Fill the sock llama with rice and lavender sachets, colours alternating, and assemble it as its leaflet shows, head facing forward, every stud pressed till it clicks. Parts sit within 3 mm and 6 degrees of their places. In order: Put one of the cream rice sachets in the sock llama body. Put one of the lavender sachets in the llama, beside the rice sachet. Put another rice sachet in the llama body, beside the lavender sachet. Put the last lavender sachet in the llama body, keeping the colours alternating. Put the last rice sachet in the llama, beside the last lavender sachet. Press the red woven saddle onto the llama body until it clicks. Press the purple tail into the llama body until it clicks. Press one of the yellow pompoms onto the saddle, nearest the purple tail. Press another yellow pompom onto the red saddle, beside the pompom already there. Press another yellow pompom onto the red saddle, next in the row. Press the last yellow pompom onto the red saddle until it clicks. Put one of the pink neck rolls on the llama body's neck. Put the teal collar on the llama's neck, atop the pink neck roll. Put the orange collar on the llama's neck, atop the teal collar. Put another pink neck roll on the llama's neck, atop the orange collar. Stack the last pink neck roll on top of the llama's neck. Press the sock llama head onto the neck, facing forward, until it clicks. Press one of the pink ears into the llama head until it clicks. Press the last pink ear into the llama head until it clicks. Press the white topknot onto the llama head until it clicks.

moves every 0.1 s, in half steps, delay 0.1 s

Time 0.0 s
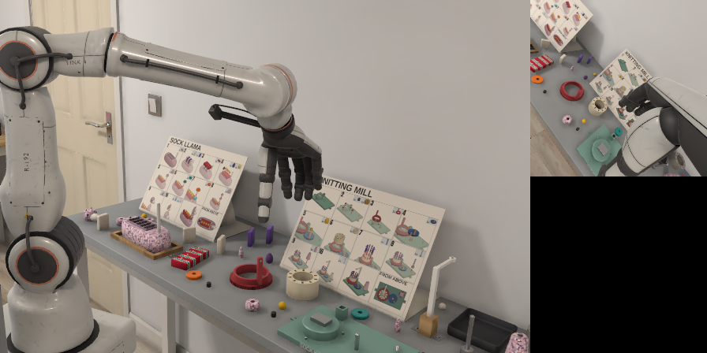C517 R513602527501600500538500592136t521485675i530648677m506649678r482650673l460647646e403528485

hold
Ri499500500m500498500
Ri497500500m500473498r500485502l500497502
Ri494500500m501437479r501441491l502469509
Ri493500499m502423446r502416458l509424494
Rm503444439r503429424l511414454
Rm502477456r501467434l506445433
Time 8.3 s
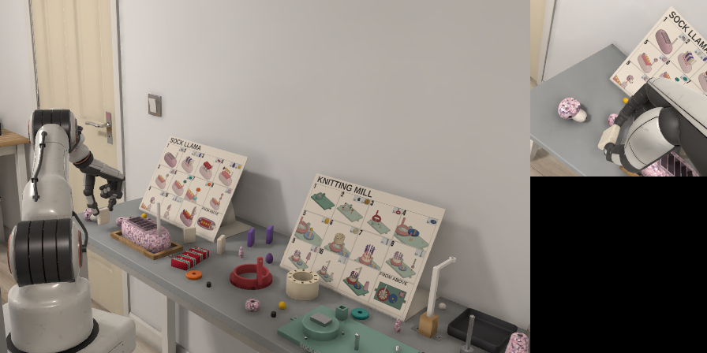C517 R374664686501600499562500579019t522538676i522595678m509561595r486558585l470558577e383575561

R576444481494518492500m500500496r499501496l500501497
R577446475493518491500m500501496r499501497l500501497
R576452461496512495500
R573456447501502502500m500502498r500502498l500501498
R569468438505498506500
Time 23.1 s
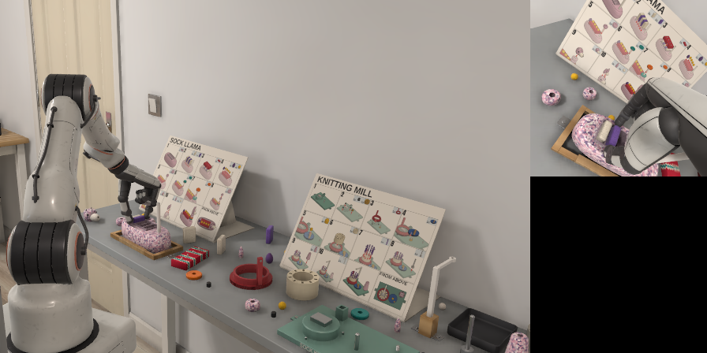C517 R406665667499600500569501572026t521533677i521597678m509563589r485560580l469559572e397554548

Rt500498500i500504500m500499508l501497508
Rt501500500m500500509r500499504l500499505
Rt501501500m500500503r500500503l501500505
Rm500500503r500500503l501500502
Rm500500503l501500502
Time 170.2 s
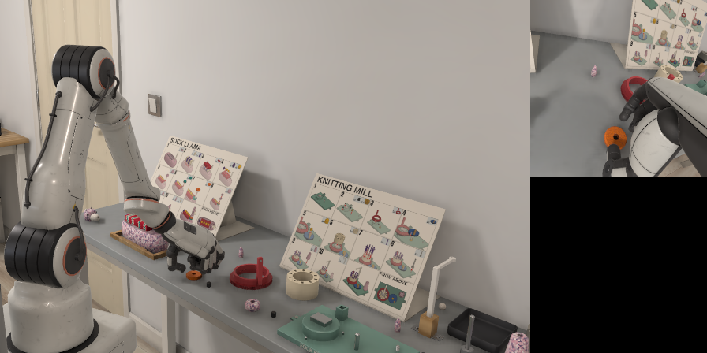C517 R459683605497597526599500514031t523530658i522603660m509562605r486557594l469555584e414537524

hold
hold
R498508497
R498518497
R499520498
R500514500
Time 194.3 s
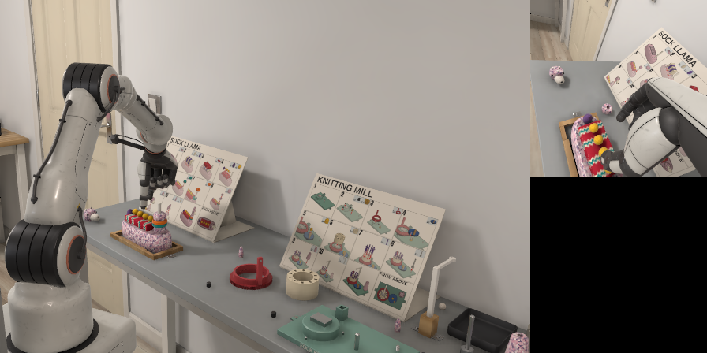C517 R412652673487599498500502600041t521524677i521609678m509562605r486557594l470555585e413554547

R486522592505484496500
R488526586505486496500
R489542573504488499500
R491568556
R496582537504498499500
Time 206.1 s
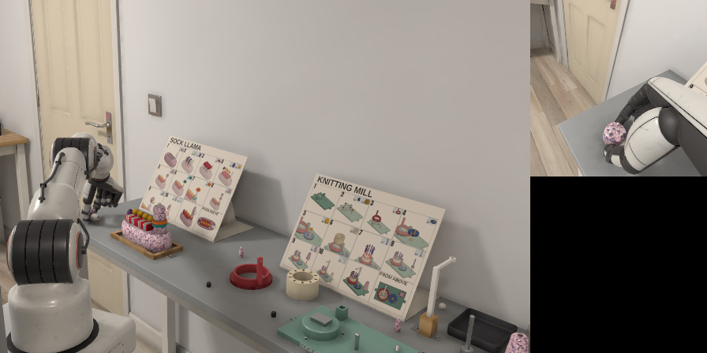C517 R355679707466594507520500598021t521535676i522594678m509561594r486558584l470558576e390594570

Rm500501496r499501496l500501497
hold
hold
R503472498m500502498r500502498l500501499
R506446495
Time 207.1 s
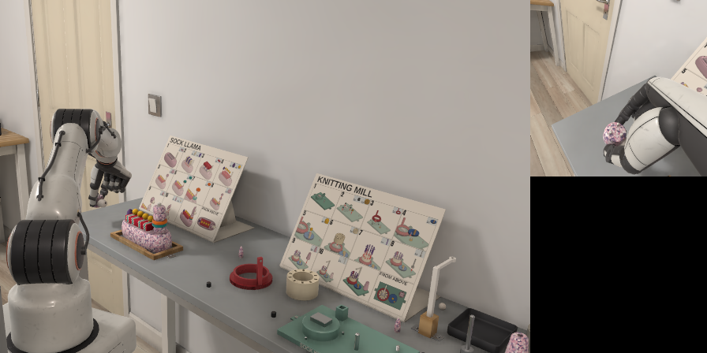C517 R367661697467594508520499598023t521535676i521594678m509564589r486560580l469560572e397571561

R578458441497498500500
R575456441496496498500
R577454439
R575454441
R574454442
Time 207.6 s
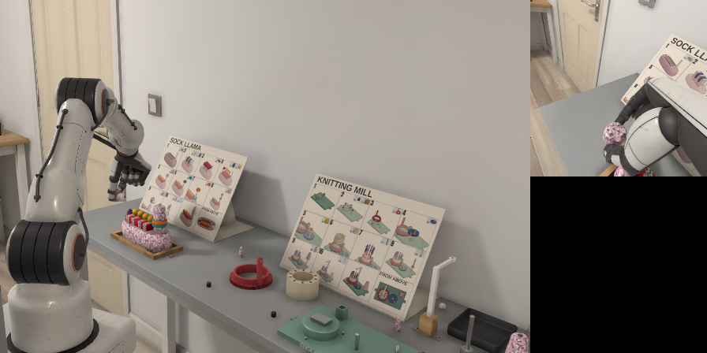C517 R388650681468594507519499598023t521535676i521594678m509564589r486560580l469560572e406553547

R573454440497502500500
R573452437497506500500
R570450437496508501500
R569450438496508501500
R569450438497508500500
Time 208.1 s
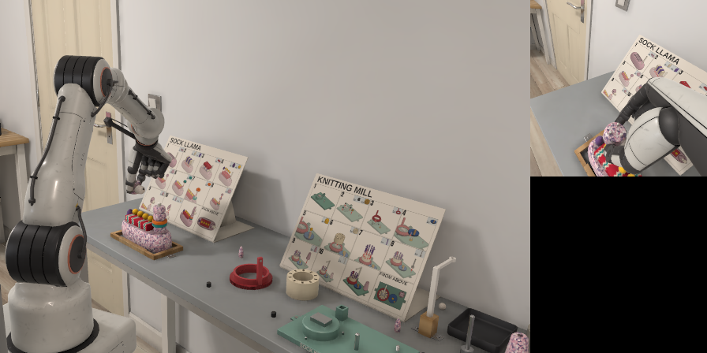C517 R407637665468594509525500597023t521535676i521594678m509564589r486560580l469560572e411541531

R569448438497510500500
R570450437496512501500
R570462437496512501500
R556502448497508500500
R537538463497504500500
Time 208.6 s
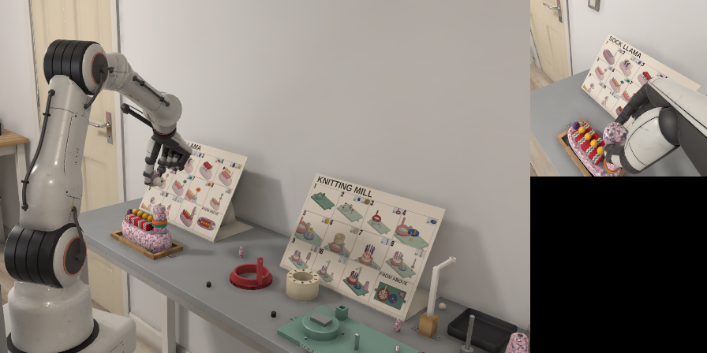C517 R425629650468594512535500594023t521535676i521594678m509564589r486560580l469560572e413534517

R520554480497502500500
R508548491
R502526496
hold
R502498496
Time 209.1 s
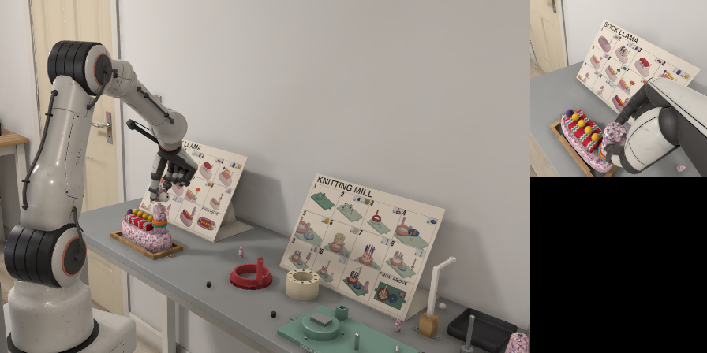C517 R427638647468594511536502593023t521535676i521594678m509564589r486560580l469560572e414535518

hold
R502500499500502500500
hold
R499502498499500498500
R499506498
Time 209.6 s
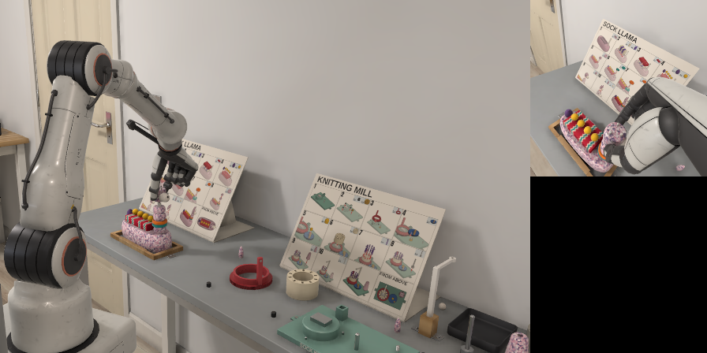C517 R427639647469594510536502593023t521535676i521594678m509564589r486560580l469560572e414535519

R500510500
R500512497
R500510497t500512498r500501499
hold
hold
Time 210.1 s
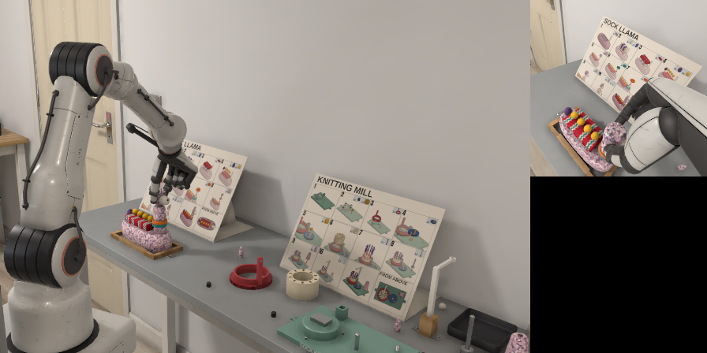C517 R427641648469594510536502593023t521535677i521594677m509564589r486561579l469560572e415536520

hold
R499510496t501519495i503482495m500500501r499500501
R498516497t501525494i503477494
R498522497t501525493i503477493
R496526498498500501500m500500499r500501499
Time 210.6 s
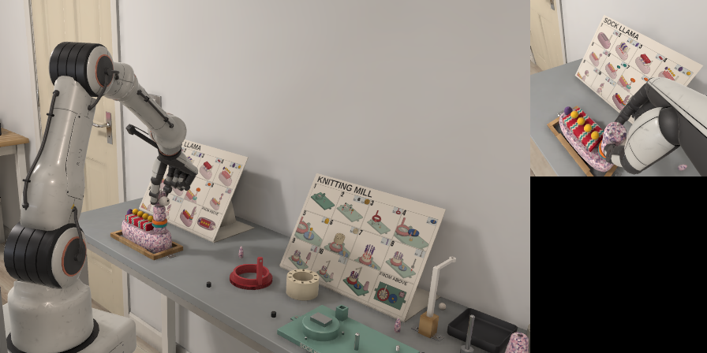C517 R427642648469594511536501593022t521536676i521594677m509564590r485561580l469560572e415536521

R496526498i504477493
R495522497t503525494
R495522497
R495520497
R498512497
R499502496
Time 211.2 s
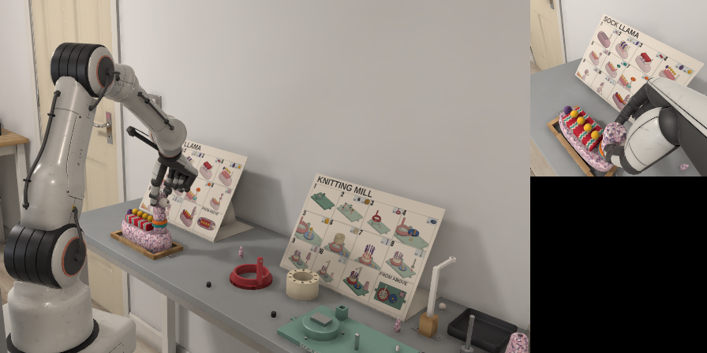C517 R427643648468594511537502593022t522535676i522593677m509564589r486561579l469560572e415536521

R499494496
R499488496
R500486497
hold
hold
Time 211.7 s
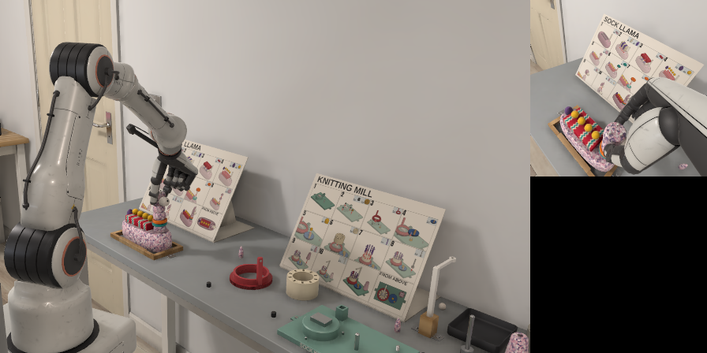C517 R427642648468594510537503593022t521536676i522594677m509564589r486561579l469560572e415536520

hold
R500500497t501512497i501488497
R500506497t500499500i500499500
R500506497i500501500
Rt500499500i500502500
Rt500499500i500502500
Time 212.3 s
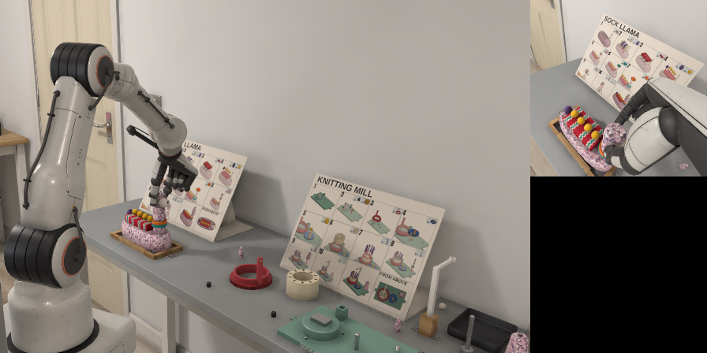C517 R427643648468594510536502593026t521533676i522596678m509564589r486561579l469560572e415536521

Rt500498500i500503500
Rt500495500i500506500m500498506r500498505l501497503
Rt501496500i500506500m500497510l500498504
Rt501498500m500498512r500497510l501497508
Ri500502500m500500509r500499506l500500505
Rm500501506r500500505l501500503
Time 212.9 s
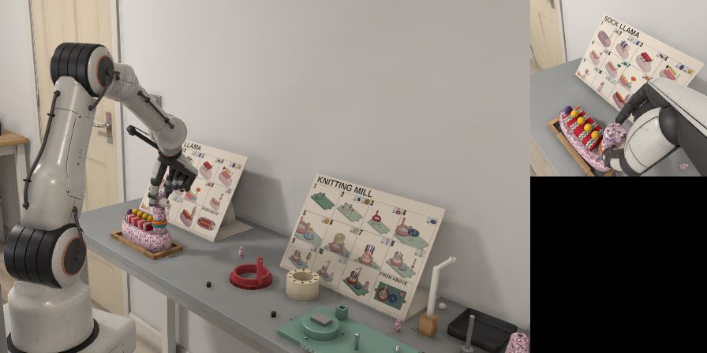C517 R427643648468594510537503593032t521529676i522603678m509561600r486558587l469556579e415536521

R499500496m499500504r500500503l501500502
Rr500500503l501500502
Rl500500502
Rr500499502l500500502
hold
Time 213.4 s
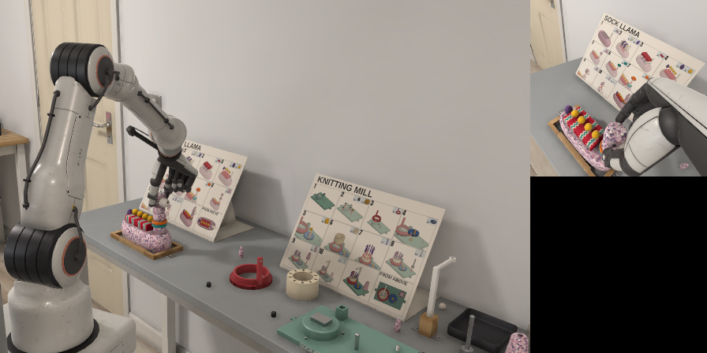C517 R427643647468594510537503593032t522529676i522603678m508561605r486558592l469557582e415536521

R502486499l501499502
R502466499r500500501
R500452497
R500452497
R500466497
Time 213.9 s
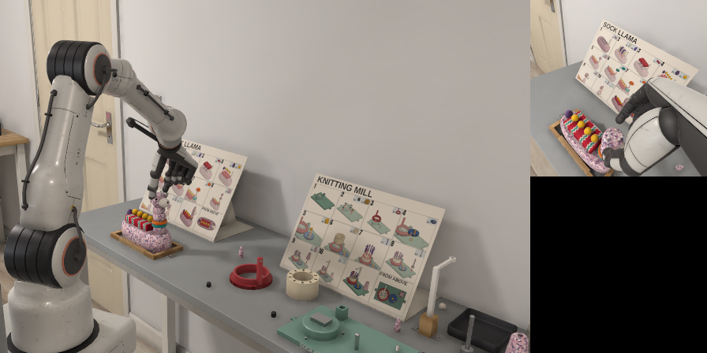C517 R427635647468594510537502593032t522529676i522603678m508561605r486557594l470556584e414534517

hold
R500496497
hold
hold
R508480497500502497500t500505500i500497500
R521470494499506496500
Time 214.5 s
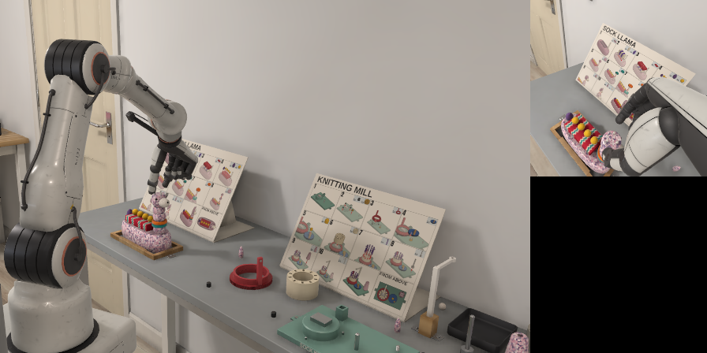C517 R427633647468594510537503593032t522529676i522603678m508561605r486557594l470556584e413534516

R551492490494516489500
R580530488490524485500t499504500i499497500
R593548488491526482500i499497500
R593548485490526480500t500502500i500497500
R593550485488526479500t500501500i500498500
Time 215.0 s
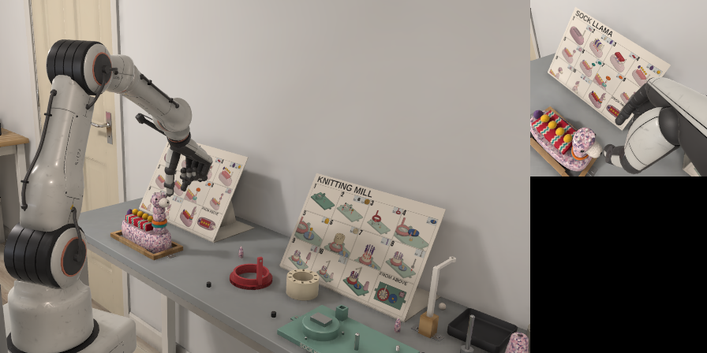C517 R446637645481598508553503584023t521536676i521600678m508561605r486557594l470556584e416535519

R590552488490526480500t501509498i501491498m500501498r500500497l500500498
R591558489490526480500t500499500i499500500m500501501r500499500l500500501
R589558491488524481500t501507499i501493499m500500499r500500498l500500499
R587562490486524483500t500495501i499502501m500500502r500500501l500500501
R585564492486524483500t500503500i500496500m501500500r500501500l501500500
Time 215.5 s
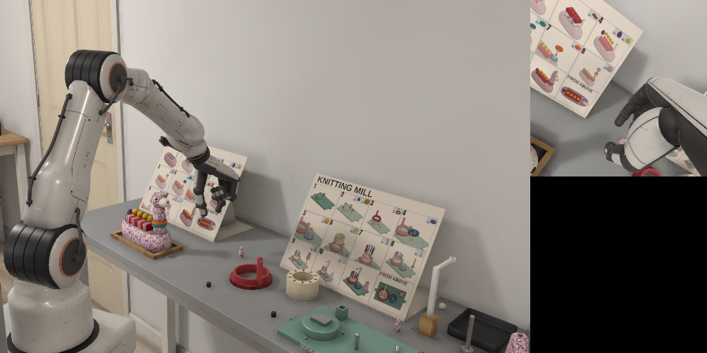C517 R472653642497600500572502569016t522541676i522595677m509561604r486557593l469556584e422543531

R578562492485526481500t500495501i499502501m500500501r500500501
R572562494484526482500r500500501
R549556497489520486500
R523548497491514489500
R506528498
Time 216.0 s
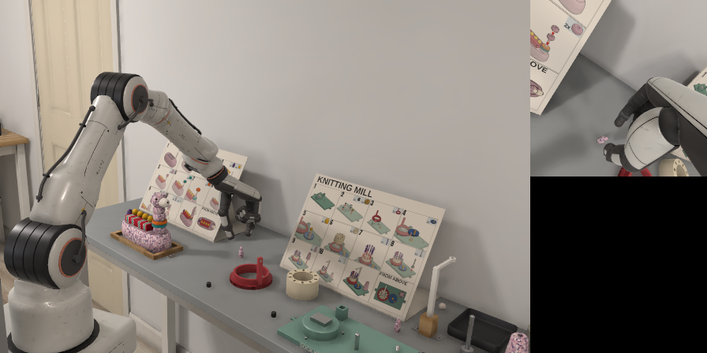C517 R490669640507599487586501552021t522536677i522596678m509561605r486557594l470556584e427555544

hold
hold
hold
hold
hold
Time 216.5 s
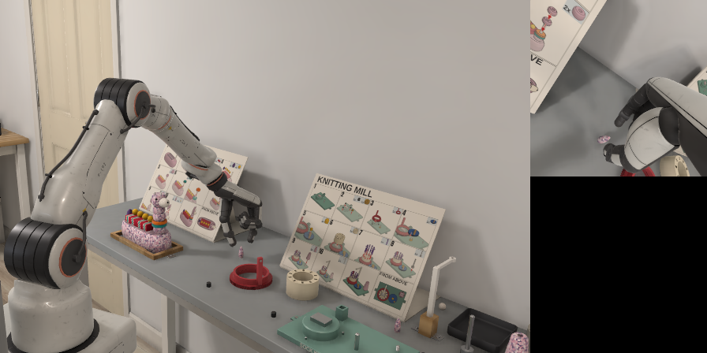C517 R490671640509599485586500550021t522536677i522596678m509561605r486557594l470556584e427555545

R499510496
R498520494
R499530496
R500534497
R500530497
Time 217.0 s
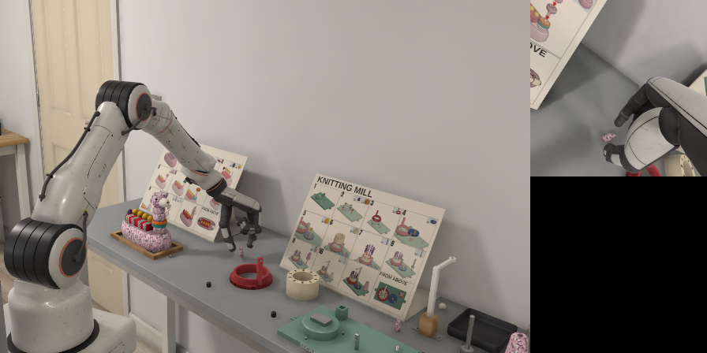C517 R490677640509598485586500551021t522536677i522596678m509561605r486557594l470556584e428557547

R500520497
R500508497
hold
hold
Rt500504500i500497500
Rt500506500i500495500
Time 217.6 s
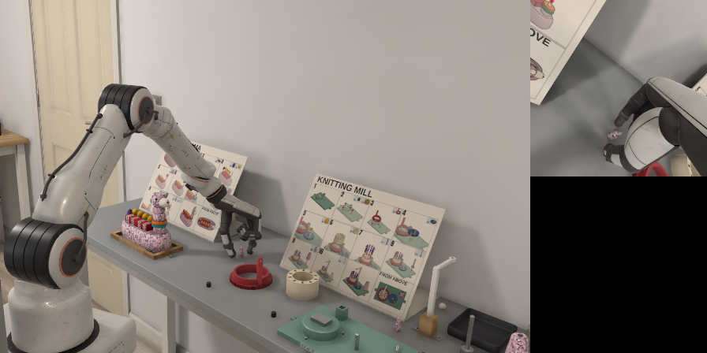C517 R490681640509599485586500550021t522536677i522596678m509561605r486557594l470556584e428559548

Ri500494500
Rt500505500i500494500
Rt500504500i500494500
Rt499504500i500494500
R499498498t499504500i500494500
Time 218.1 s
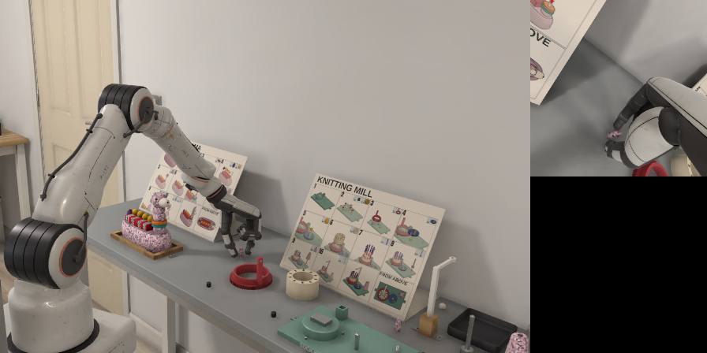C517 R490681640509599485586500550009t522544677i522588679m509561605r486557594l470556584e428559548

Rt499505500i500494500
Rt500505500i501493500
Rt500505500i501493500
Rt501502499i501496498
Rt501505498i501494497m500500496r500501496l500501497
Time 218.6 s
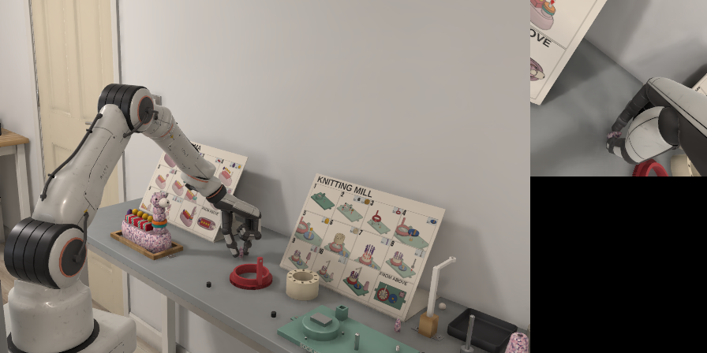C517 R490680640509599485586500550001t521549677i523581680m509561605r486557594l470556584e428559548

Rr500500496l500500496
Rt501509498i501493499m500500495r500500496
Rt501508499m500500495r500500496l500501497
Rr500500496l501501497
Rm500500496r500501496l501501497
